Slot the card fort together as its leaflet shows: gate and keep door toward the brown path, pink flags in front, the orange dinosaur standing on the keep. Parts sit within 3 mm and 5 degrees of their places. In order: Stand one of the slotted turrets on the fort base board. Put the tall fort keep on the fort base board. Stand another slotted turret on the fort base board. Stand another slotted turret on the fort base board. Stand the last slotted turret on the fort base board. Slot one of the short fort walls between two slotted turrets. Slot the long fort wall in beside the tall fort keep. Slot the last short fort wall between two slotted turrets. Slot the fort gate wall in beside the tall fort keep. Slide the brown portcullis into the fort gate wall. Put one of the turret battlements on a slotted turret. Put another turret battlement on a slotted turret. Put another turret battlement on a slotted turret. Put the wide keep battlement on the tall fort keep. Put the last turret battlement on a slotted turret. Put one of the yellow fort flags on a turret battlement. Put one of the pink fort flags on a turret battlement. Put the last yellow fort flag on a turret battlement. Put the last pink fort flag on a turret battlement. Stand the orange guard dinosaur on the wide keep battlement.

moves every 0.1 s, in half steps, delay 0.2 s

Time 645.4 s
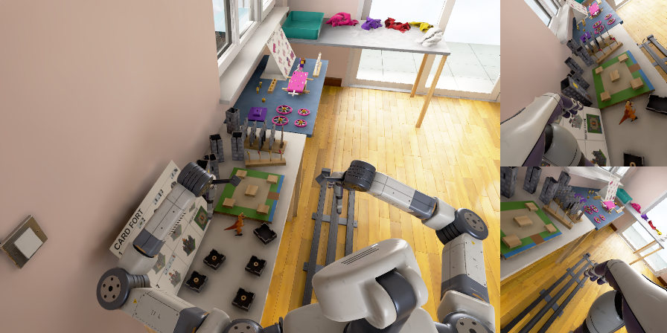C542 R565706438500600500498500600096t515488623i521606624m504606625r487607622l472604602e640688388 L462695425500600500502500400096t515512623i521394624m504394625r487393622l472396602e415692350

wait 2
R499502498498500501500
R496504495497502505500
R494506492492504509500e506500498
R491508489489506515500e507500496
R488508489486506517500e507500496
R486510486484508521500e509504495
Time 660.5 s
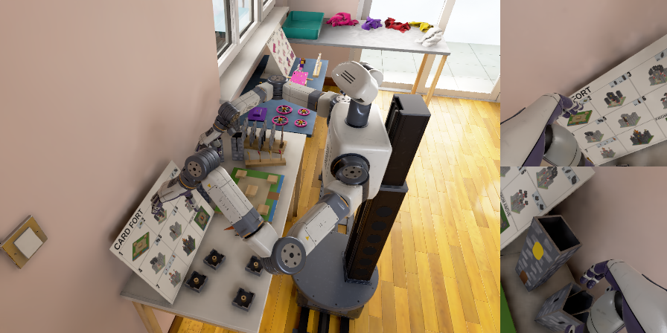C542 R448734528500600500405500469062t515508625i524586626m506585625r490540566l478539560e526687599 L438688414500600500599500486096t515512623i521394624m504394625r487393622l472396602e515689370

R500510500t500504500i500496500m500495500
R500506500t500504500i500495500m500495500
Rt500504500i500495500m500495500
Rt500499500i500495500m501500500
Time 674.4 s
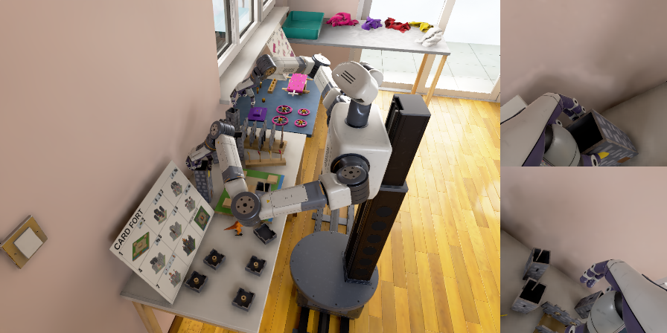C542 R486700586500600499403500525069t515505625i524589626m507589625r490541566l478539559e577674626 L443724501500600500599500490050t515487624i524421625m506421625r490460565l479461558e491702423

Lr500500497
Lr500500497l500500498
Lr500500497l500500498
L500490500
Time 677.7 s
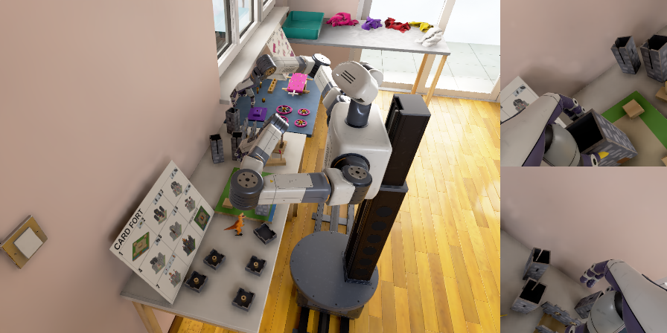C542 R486700586500600499403500525069t515505625i524589626m507589625r490541566l478539559e577673626 L493718504500600501596500473049t515487624i523422625m506422625r490457556l478459551e490675417

hold
hold
L500502500
hold
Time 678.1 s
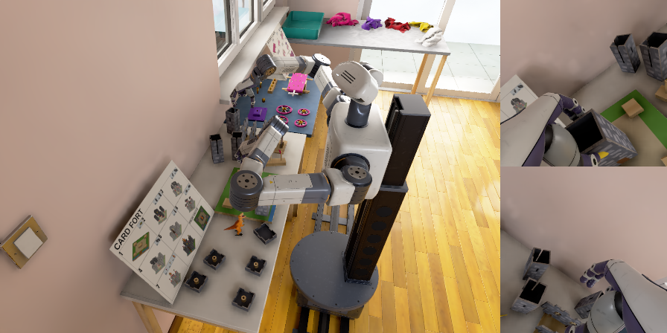C542 R486700586500600499403500525069t515505625i524589626m507589625r490541566l478539559e577673626 L493720504500600501596500473051t515487624i523421626m507422625r490457556l478459551e490676417

hold
Lt500496500i500502500m500502500
Lt500499500i500500501m500501500
Lt500502500i500498500m500498500
Lt500504500i500496500m500496500
Lt500508500i500491499m500491500r500501502l500501501
Lt500506500i500493500r500502506l501503503
Lt500503500r500502506l500502505
Li500499500m500499500r500501502
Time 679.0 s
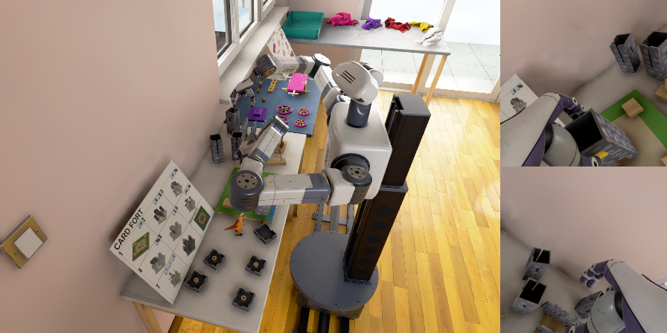C542 R486700586500600499403500525069t515505625i524589626m507589625r490541566l478539559e577673626 L493720504500600501596500473065t515494624i523413625m507414625r490459558l478460552e490676418

Lt500499500r500501503l500500502
L500498500r500501503l501500502
Lr500500502
Lr500500502l501500502
Ll500500502
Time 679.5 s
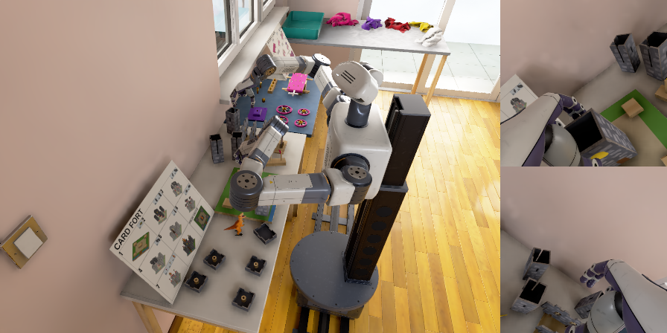C542 R486700586500600499403500525069t515505625i524589626m507589625r490541566l478539559e577673626 L493720504500600501596500473066t515494624i523413626m507413625r490461564l479461557e490676418

Lr500500502
Ll500500501
R500502503500498500500 L500498500
R495508515500486500500 L500480500
R487520534500472500500 L500456500
R481534558500452500500 L499430498
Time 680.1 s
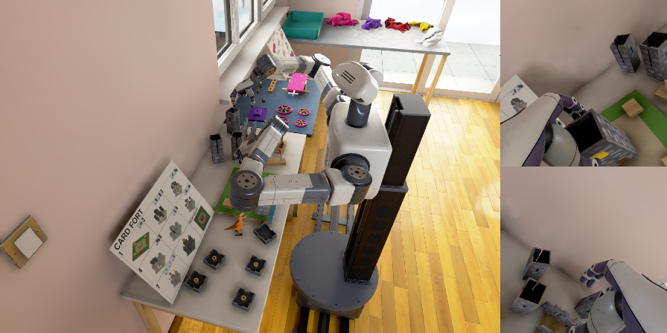C542 R486701586500600500403500524069t515505625i524589626m507589625r490541566l478539559e578674626 L493720504500600501596500473066t515494624i523413626m507413625r490460566l479461559e490675418

R475546576500438500500 L495416494t500504500i500496500m500496500
R472552587500428500500 L481420472
R469552590498424501500 L465434446e519472436
R467552591500422503500 L450462419e526492410
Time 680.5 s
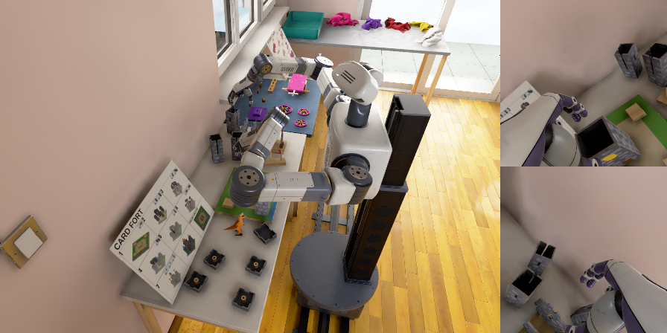C542 R482708598501600500400501490069t515505625i524589626m507589625r490541566l478539559e582678627 L493706503500600501596500473070t515496624i524410626m507410626r490460566l479461559e492668415

R467552591500422503500 L441484403
R469550587501426502500 L437500398
R471548580501430502500 L437504398
R478538563501444502500 L436502400
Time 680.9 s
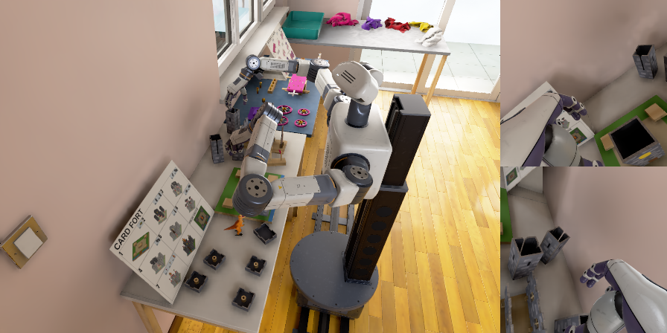C542 R476718616501600499418500442069t515505625i524589626m507589625r490541566l478539559e571679625 L483699487500600501596500473074t515497624i524409626m507409625r490460566l479461559e498669396

R485526544501462502500 L437502398498500501500
R492512525501480502500 L439502397e555516422
L439502397
L437500398
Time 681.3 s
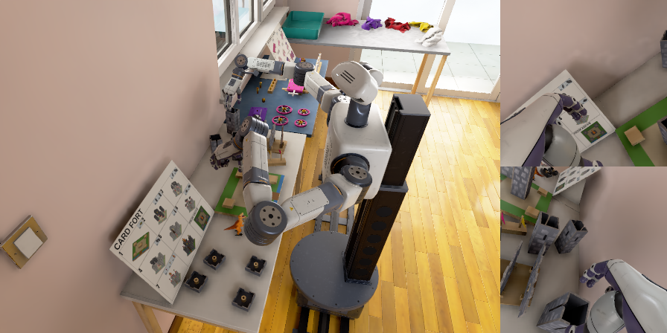C542 R472725627500600499443500418069t515505625i524589626m507589625r490541566l478539559e557681621 L471700467500600501596500473074t515497624i524409626m507409625r490460566l479461559e507675379

L436502397
L437502398
L437502398
L437502398
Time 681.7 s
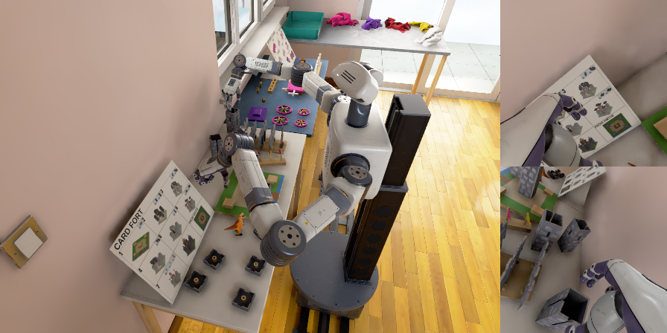C542 R472725628500600500444500417069t515505625i524589626m507589625r490541566l478539559e557681621 L458700447500600501596500473074t515497624i524409626m507409625r490460566l479461559e517678367

L439502400e530502477
Re500494500 L438502403
L442500410498500501500e512504490
L456500430e505506496
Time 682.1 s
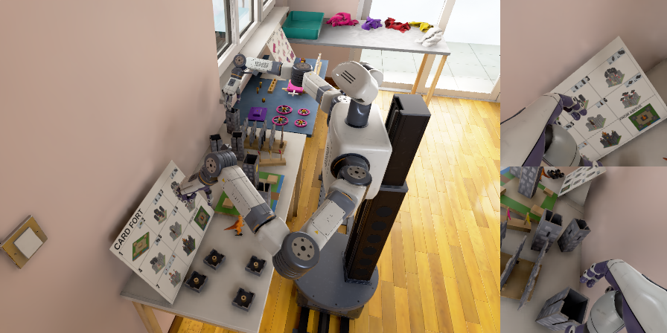C542 R472725628500600500444500417069t515505625i524589626m507589625r490541566l478539559e557681621 L446700427500600501596500473074t515497624i524409626m507409625r490460566l479461559e524679362

L470504449
L484500475
hold
hold
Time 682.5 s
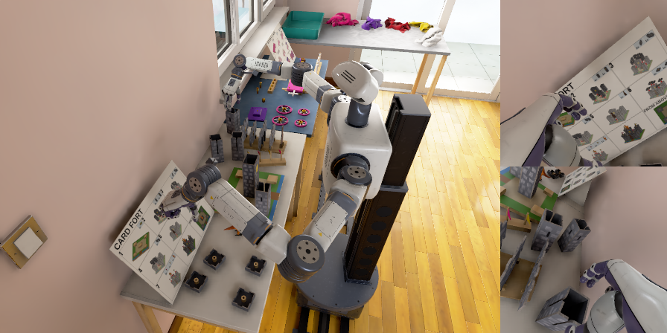C542 R472725628500600500444500417069t515505625i524589626m507589625r490541566l478539559e557680621 L438700414500600500596500473074t515497624i524409626m507409625r490460566l479461559e524680362

hold
R499514496500498500500
R499530493500496500500
R499542493
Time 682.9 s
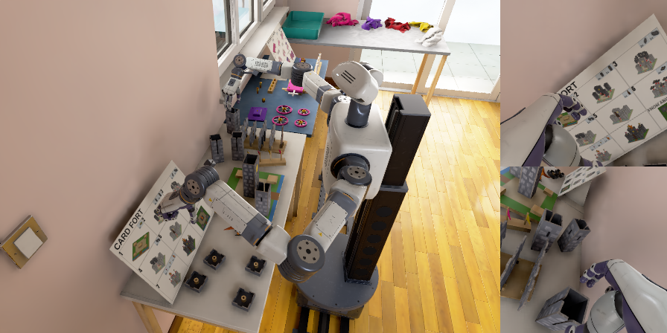C542 R472726628500600500444500417069t515505625i524589626m507589625r490541566l478539559e557681621 L438700414500600500596500473074t515497624i524409626m507409625r490460566l479461559e524680362

R500544497t500504500i500496500m500495500
R500540500
R500532500t500504500i500496500m500495500
R500518500t500504500i500496500m500495500
